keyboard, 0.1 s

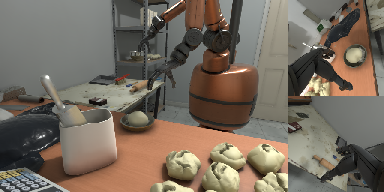R 2 63 1266, 0 100 0, -83 0 56, 81, tips 13 -10 103, 18 89 104, 3 90 105, -11 90 102. L 70 173 656, -6 100 -1, 94 6 34, 81, tips 13 17 100, 18 -95 101, 3 -96 102, -10 -96 99. Camera 341, 0 30 95, 100 0 0

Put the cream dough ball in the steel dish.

esc
